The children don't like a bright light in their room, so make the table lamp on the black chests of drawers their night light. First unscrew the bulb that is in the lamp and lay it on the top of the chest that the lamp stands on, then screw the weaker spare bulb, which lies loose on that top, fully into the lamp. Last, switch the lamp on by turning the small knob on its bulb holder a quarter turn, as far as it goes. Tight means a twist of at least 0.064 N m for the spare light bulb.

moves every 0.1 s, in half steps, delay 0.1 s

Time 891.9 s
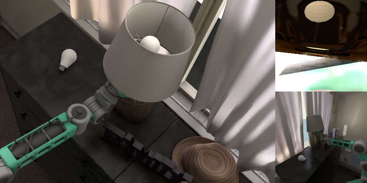C559 R542721416551426543448514585066e435758328

R492538497484482514500
R491540493482482514500
R489536489483482512500
R488532485485482510500
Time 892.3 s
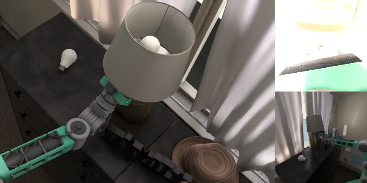C559 R540729415552437557437516576066e431756321

R486526480487482507500
R484524478487480505488
R486522476487480505500
R489520475489482505474
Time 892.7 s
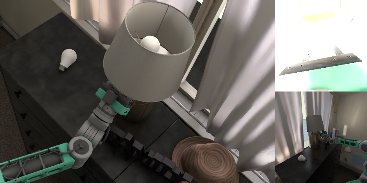C559 R537735410547446570426519565066e430755317

R491518475490482503500
R493518475488482501462
R502514478487490489500
R510508485485500474500
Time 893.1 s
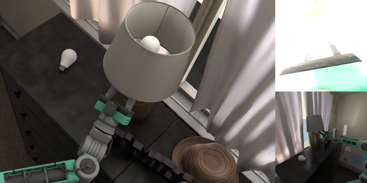C559 R535739405539452579419523554047e434756315

R515506492482510460500
R513504491479518448500
R513502491477524435500
R515502492474530425500
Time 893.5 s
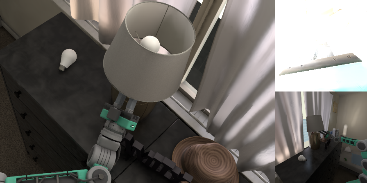C559 R537740403531453582437555555028e442759315

R519502494473532417500
R519500496473534413500
R522500498475536409500
R520498500477536409500
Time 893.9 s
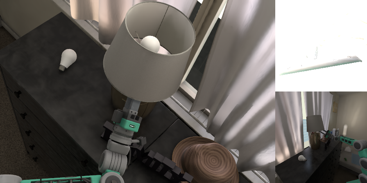C559 R541740401523453585495587549028e452765315

R522496502479534409500
R520496504483534410500
R519496506487532414500
R517496508490530425500
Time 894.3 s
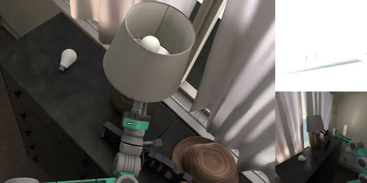C559 R546740402513453587561573530028e463773315

R514494505493526435500
R512496505493520447500
R508496505496514461500
R506498503499510474500
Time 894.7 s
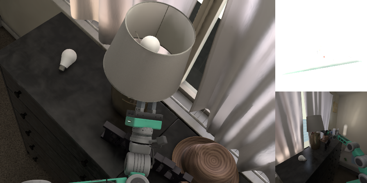C559 R548739403508453588589543515028e469778316

hold
R500498500500502496500
hold
hold
